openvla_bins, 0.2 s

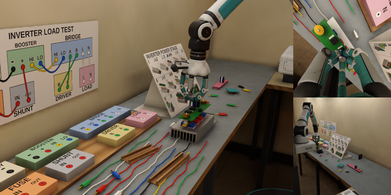R 179 -2 1293, -7 95 29, 46 -23 86, 18, tips 0 -16 146, 16 -5 146, 10 15 146, -10 15 147, -16 -5 146. Base. Camera 523, 5 -95 -30

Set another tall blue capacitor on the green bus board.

128 129 130 126 127 129 5 128 128 128 128 128 127 128 128 127 128 128 127 129 128 127 128 128 128
